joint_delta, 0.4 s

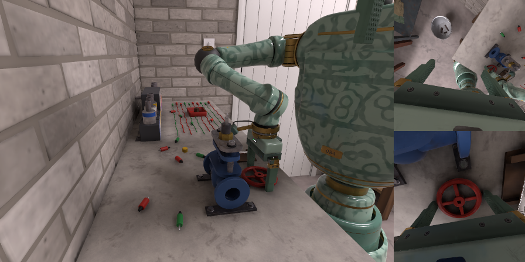R joints 96 24 -110 118 -130 87 -88, 371 -69 14, 0 -1 -100, -34 -94 1, 110. L joints 133 39 -99 86 162 -131 95, 513 231 356, 0 0 -100, 0 -100 0, 110. Torso joints 269. Base. Camera 771 288 334, -45 -82 -35, -88 48 0

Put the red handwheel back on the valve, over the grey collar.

R501497498500495502504479 B500500500
